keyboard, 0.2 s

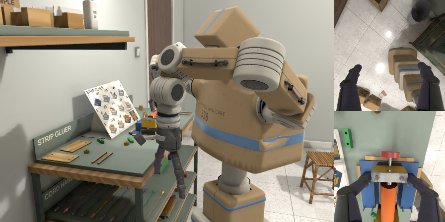R -48 428 1756, 0 100 0, 96 0 -29, 79, tips 0 -48 146, 0 48 147. L 1 359 700, 0 100 0, -42 0 91, 126, tips 0 75 146, 0 -74 147. Base. Camera 1354, 0 24 97, 100 1 0

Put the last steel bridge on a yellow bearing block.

R> f1 z4 thumb 0 -8 0 index 0 9 0
